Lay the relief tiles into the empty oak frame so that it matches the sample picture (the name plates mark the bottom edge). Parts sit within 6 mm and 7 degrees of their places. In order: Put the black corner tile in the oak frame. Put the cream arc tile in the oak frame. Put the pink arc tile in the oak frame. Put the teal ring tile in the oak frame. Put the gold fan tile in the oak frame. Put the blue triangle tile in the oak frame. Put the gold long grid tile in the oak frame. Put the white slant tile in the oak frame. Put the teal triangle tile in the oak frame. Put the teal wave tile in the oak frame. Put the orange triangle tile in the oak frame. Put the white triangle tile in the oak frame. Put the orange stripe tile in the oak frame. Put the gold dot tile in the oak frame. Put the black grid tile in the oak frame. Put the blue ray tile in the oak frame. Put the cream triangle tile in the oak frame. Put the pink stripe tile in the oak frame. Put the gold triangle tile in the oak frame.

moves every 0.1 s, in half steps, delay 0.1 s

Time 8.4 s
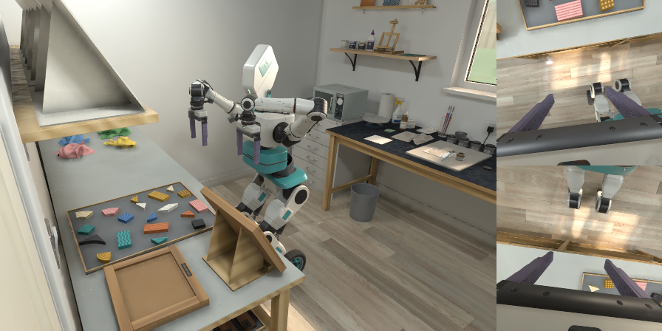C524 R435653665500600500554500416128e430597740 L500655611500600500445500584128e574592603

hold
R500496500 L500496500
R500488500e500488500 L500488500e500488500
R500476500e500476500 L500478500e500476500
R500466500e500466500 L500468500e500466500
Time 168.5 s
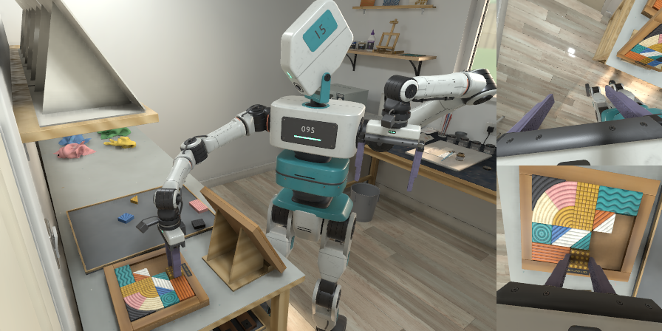C524 R440691462500600501450499587046e450615535 L595608459500600500410500544128e663545490

R501506498500500500506
hold
hold
hold
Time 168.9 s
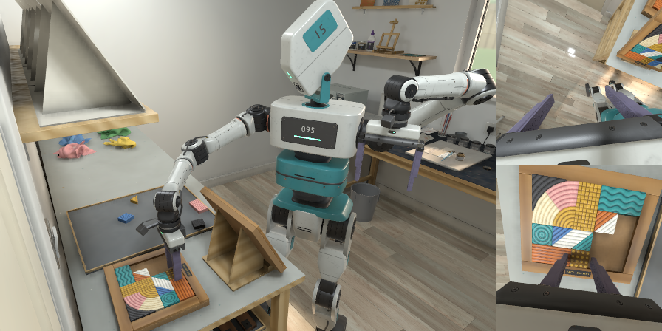C524 R440692461500600501450499587056e451615535 L595608459500600500410500544128e663545490

hold
hold
hold
R486488522500502500507
R470478548
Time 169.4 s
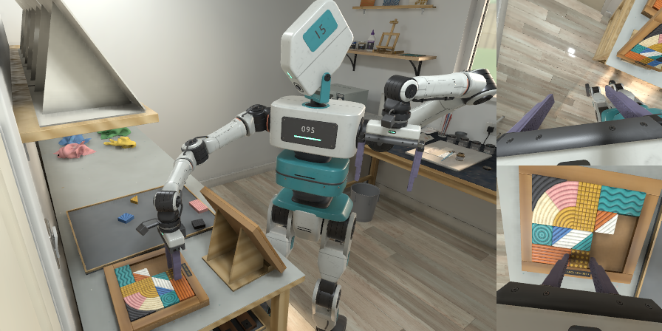C524 R440692461500600501450499587052e451615535 L595608459500600500410500544128e663545490

R453484576498502499500
R446496598500504500500
R448500613501504498500
R458500619501504498500
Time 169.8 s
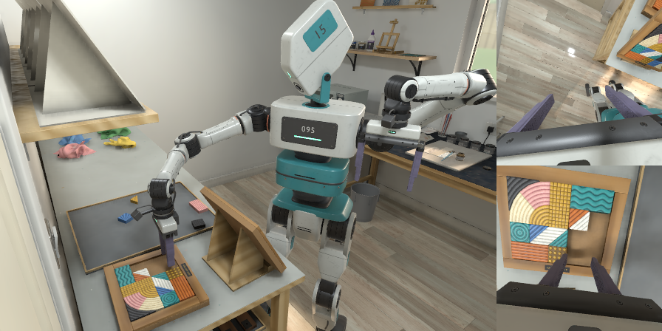C524 R430689480500600500452500588059e438614558 L595608459500600500410500544128e663545490

R476500623501504498500e469478620
R498500624503504499500
R523500622503506499500
R544500618
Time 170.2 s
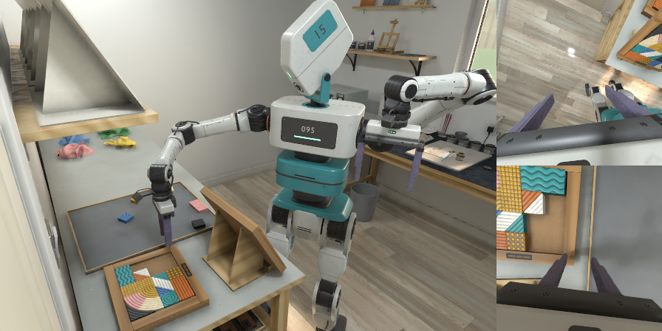C524 R426688508500600500455500589059e433608585 L595608459500600500410500544128e663545490

R561500610501504498500
R572500600501504498500
R571502582503504499500
R561504564
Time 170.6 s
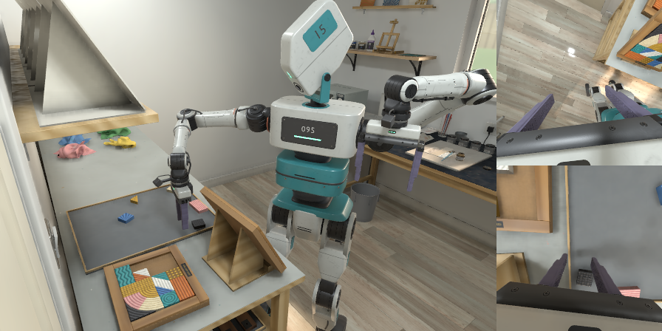C524 R438688529499600500458500591059e435603602 L595608459500600500410500544128e663545490

R542508543501502498500
R527512527
R515514515
R507512505
